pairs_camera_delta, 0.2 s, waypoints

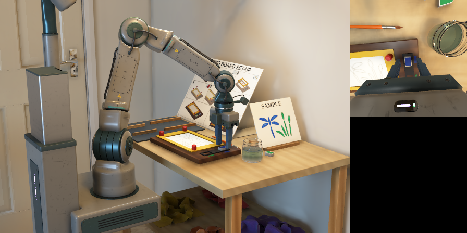R 173 95 1920, 1 96 26, 56 21 -80, 45. Base. Camera 631, -1 -97 -25

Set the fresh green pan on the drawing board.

position x=+21 y=-35 z=-9 rotation rx=+0.1 ry=-0.2 rz=-0.2 | base forward=+0 left=+0 turn_left=+0.0
